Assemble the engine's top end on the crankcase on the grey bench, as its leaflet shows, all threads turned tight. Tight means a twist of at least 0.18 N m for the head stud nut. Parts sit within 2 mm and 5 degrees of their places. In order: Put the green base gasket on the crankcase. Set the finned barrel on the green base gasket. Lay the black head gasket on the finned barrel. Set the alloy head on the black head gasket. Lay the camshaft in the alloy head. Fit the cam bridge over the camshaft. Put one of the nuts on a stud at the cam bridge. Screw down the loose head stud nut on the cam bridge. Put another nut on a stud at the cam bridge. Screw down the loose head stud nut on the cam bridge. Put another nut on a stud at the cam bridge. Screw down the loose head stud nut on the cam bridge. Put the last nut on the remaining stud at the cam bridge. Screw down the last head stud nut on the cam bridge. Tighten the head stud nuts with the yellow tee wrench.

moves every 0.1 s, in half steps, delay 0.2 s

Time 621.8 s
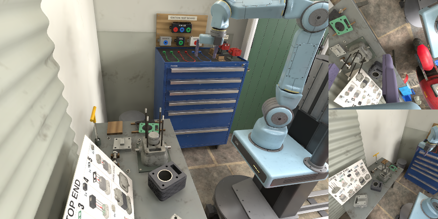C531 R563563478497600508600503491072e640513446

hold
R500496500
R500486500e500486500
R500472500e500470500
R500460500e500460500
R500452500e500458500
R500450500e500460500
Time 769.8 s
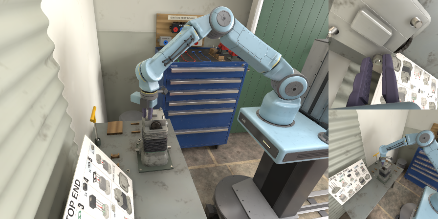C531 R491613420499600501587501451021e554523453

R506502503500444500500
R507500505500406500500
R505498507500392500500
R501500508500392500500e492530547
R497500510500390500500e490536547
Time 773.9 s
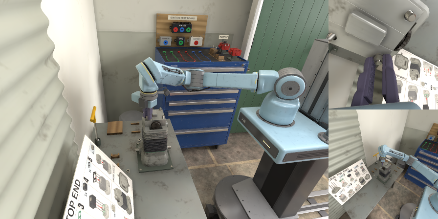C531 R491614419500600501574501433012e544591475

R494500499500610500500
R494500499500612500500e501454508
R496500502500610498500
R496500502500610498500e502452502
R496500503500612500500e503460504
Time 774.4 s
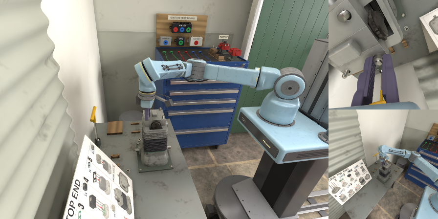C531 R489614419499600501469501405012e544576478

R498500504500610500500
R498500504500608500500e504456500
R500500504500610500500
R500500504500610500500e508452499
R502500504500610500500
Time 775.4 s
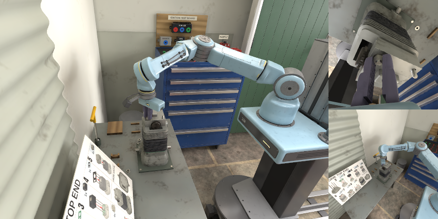C531 R489614422500600501434499575012e547551477

R504500500500610500500
R504500499500610500500
R504500499500612500500e511456475
R504500497500608502500
R502500496502610500500e510460469
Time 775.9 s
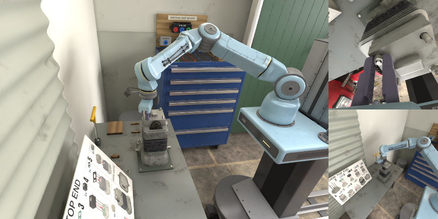C531 R491614422500600501532499595012e550539472

R502500496502608500500
R501500494502612500500
R501500494500610500500e509470461
R501500494500610500500
R499500496502610500500
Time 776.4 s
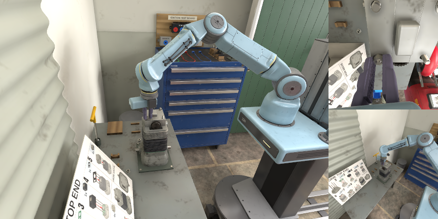C531 R492614421500600501596500530012e552530464

R499500496502604500510e507480461
R498500498500564500509
R500500500500522500500
hold
R500500500502490500500
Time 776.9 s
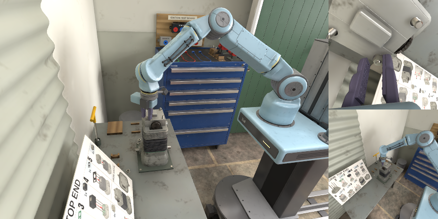C531 R491614420499600500587501451021e554524454

R504500502502452500500
R507500505500412500500
R505500507500394500500
R501500508500388500500e492528549
R499500510500388500500e488536549
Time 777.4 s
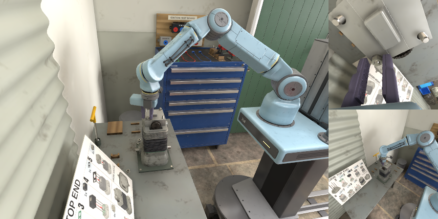C531 R492614421499600501600501493021e554526458

R495500509500392500500e489538543
R493500505500392500500
R493500505500390500500
R491500505500392500500e488544531
R492502503500392498500e488550529
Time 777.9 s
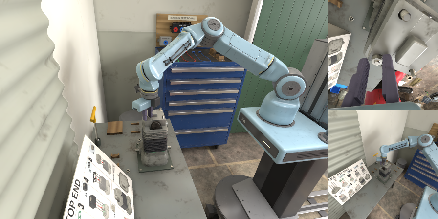C531 R491614422499600501545499589021e551536471

R490502501500390498500e487550521
R490500499500390500500e488548517
R492500497500392500500e488550515
R493502495500390500500e489546509
R493502493500392500500e489546505
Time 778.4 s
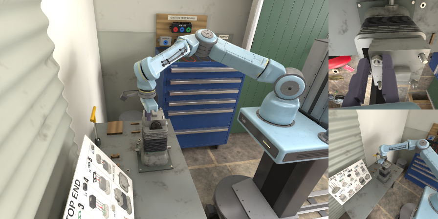C531 R489614422499600501445499584021e548550477

R495500491500392500500e490546503
R497500492500392500500e490546501
R499500490500388500500e490548499
R501502490500388500500e492548499
R501502490502392500500e493544495
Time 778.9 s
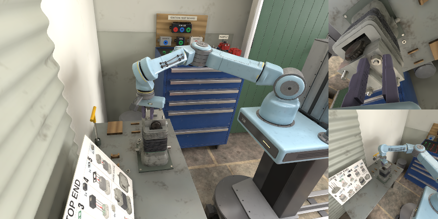C531 R488614420499600501400499494021e545563478

R503500490502390500500e493544493
R505500493500392500500e497540496
R509502495500390500500e496542498
R509500495500390500500e497542496
R508498497500390500500
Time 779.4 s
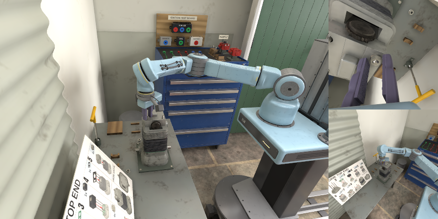C531 R489614418500600501445500416021e544573477

R510504499502392500500e499546494
R510498501500390500500e501548494
R508502503500392500500e501542494
R503502506500390500500e503540494
R501500508500400500479
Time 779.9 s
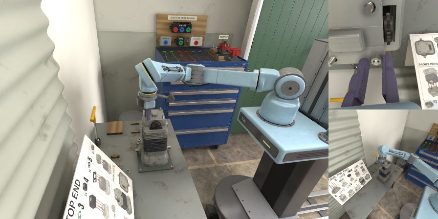C531 R491614418500600501546501411021e543584476

R499500506500436500500
R500500504
hold
hold
hold
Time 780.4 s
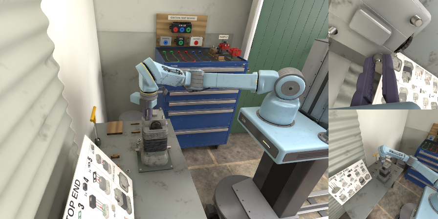C531 R491614419500600501588501452013e544591475

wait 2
R498500500500548500500e500488504
R498500500500594500500
R496500500500612500500e501464512
R496500500500612500500
R496500500500614498500e501452510
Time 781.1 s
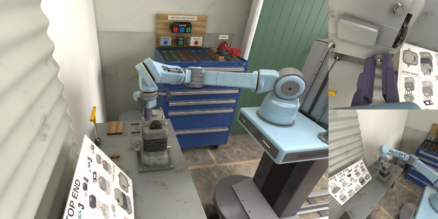C531 R491614418499600500559501419012e544588476

R496500502500614498500e499452508
R496500502500614498500
R498500502500614498500e503452506
R498500502500612498500
R498500504500614498500e504452500
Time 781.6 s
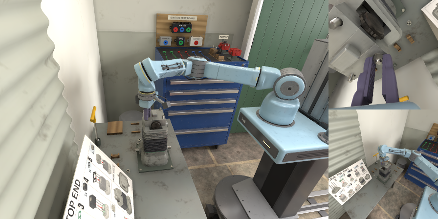C531 R489614419499600501451500413012e544574479

R500500504500614498500
R500500504500612500500e506458501
R500500502500612500500
R502500502500612500500e506456497
R502500502500610500500
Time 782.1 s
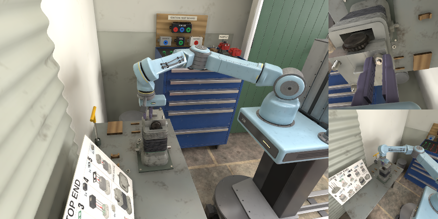C531 R489614420499600501400499490012e545564479

R502500502498612500500
R502500500500610500500e509454489
R502500500500608500500
R502500500500610502500e510456487
R502500498500610502500
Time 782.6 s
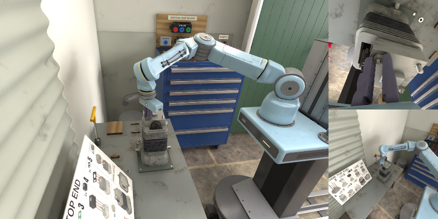C531 R490614422500600501451499587012e548549476

R502500498500608502500
R502500498500610502500e511456477
R502500496500612502500
R502500496502608500500e510462469
R500500496502612500500
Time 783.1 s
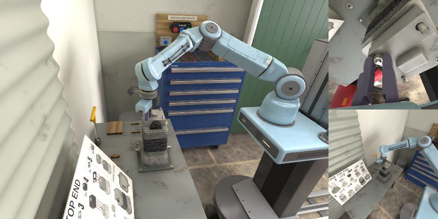C531 R491614422500600500541500591012e550539472

R500500496502610500500
R500500496502608500500e509468461
R499500496502610500500
R499500496502608500500
R498500498502600500510
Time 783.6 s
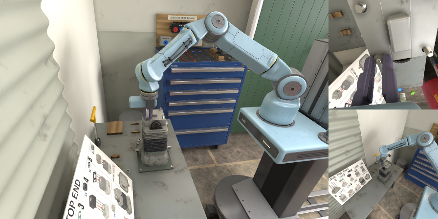C531 R492614420500600500600500498012e553527459

R498500500502564500509
R498500500502522500500
hold
R500500502500490500500
R504500502500452500500e497510526
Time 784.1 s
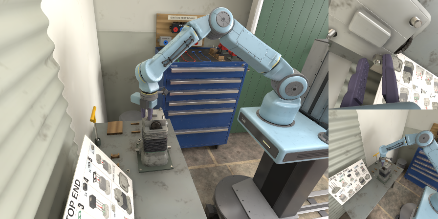C531 R491614420500600501587501451022e554524453

R507500505500412500500
R505500507500394500500
R501500508500390500500
R497500510500388500500e492534549
R495502509498392500500
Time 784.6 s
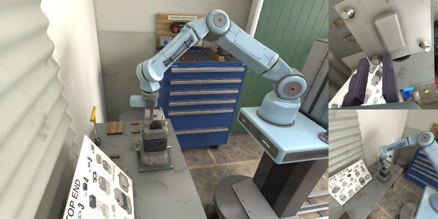C531 R492614421500600501599500515021e553527460

R493500507498390500500
R493500505500390500500e490542535
R492500503500390500500
R492502503500390500500
R492500501500390500500e489546523
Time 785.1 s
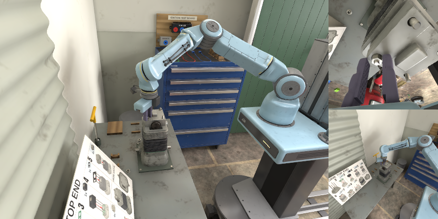C531 R491614423500600501536499593021e551537471

R490500499500388500500e487554521
R490502497500392500500e488550515
R493502493500392500500e489548509
R493500493500392500500e491546507
R495500493500388500500e489550505
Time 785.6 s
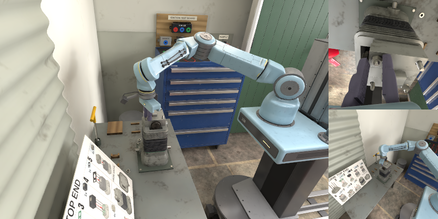C531 R489614422499600501437499578021e548550477

R497500492500388500500
R499502490500390500500e490542497
R501500490502392500500e491544495
R503500490502390500500e491548495
R503500490500390500500e494546497
